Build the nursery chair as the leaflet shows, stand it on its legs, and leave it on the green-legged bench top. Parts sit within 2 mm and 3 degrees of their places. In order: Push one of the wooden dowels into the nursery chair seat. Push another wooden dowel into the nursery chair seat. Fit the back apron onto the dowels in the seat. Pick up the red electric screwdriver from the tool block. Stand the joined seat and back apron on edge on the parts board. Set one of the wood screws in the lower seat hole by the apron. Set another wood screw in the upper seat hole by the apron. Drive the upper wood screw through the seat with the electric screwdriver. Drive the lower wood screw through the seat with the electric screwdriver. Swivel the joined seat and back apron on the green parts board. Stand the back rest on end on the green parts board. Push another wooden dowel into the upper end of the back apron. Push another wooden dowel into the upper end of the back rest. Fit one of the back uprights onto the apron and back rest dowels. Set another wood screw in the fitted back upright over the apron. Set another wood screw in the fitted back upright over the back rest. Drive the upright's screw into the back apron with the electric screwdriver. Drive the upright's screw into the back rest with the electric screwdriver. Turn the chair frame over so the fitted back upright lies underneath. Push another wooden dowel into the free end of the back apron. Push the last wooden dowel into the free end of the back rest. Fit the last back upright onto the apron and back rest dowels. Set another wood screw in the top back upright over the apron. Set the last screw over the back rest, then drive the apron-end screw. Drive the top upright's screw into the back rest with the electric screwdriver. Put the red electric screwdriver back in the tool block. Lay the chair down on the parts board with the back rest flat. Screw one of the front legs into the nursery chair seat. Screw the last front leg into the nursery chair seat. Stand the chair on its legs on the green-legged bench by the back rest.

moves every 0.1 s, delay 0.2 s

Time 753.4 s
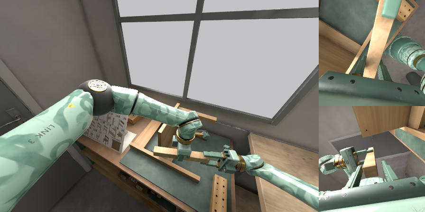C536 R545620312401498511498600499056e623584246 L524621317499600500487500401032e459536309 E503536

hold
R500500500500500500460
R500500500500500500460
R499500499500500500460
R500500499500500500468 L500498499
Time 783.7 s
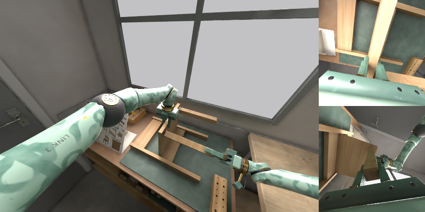C536 R553619321411499545481410461032e630568253 L509617361500600500589500455020e464545307 E503536

R499500498448498527500e498492512
R499500498448498527500
R499499498451498526528
R499499498469499517500
R499499498488499506500
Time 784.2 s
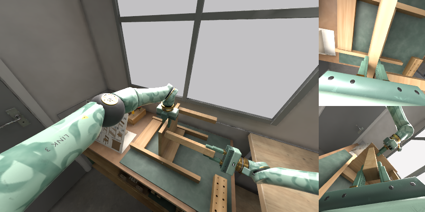C536 R553619321411500545526419552032e629563258 L509617361500600500589500455020e464545307 E503536

R499499499498499501500
hold
hold
hold
R501499500522500489500
R501500500543500478500
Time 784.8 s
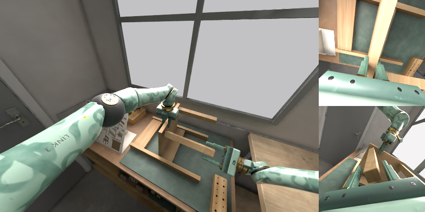C536 R552619321410500544533433567060e629562259 L509617362500600500589500455020e464545307 E503536

R501500499552501473500
R500500499552501473500
R500500499552500473500e501505493
R500500499552500472500
R500499499553500472500
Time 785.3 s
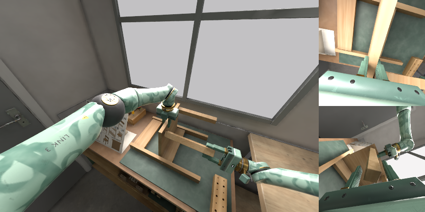C536 R552619321410500544504400507060e629565256 L509617362500600500589500455020e464545307 E503536

R500500499553500473500
R500500500552500473500
R500500500552500473500
R501499499553500473500
R501499499553500473500e500505494
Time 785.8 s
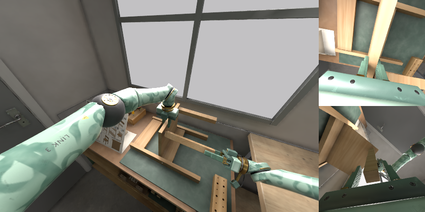C536 R552619321410501544463445425060e630569252 L509617362500600500589500455020e464545307 E503536

R500500499552501473500
R500500499552501473500
R500500499552500473500
R500499499553500473500
R500500499553500473500
